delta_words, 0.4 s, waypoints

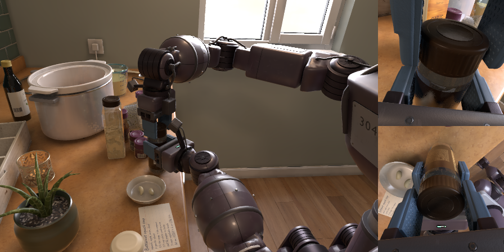R -70 346 612, 0 100 -1, 52 1 85, 51. L -76 398 617, -75 4 66, 66 0 75, 52. Camera 484, 2 48 88, 100 -4 0

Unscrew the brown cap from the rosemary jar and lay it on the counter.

R up 4 away 2 ccw 51 close 10 L down 2 near 1 cw 7 close 9
